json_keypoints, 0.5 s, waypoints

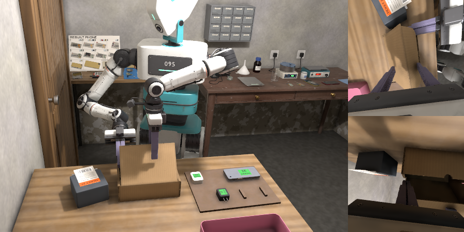R 529 -133 104, 90 26 -34, -26 96 3, 2. L 503 -8 166, 4 1 -100, -96 -29 -4, 77. Base. Camera 1541 173 818, -90 -9 -43, -12 99 4
{"right": {"points": [420.4, -163.7, 145.2, 531.7, -143.2, 103.8, 525.9, -121.9, 104.6]}, "left": {"points": [498.0, -9.5, 285.9, 456.6, -22.2, 163.9, 549.1, 6.0, 168.0]}, "base": [0.0, 0.0, 0.000]}

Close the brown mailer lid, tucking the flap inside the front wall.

{"right": {"points": [420.3, -163.4, 145.3, 533.0, -148.3, 103.8, 524.7, -117.3, 104.9]}, "left": {"points": [493.4, -10.1, 281.1, 466.2, -18.2, 159.0, 535.1, 3.0, 163.7]}}
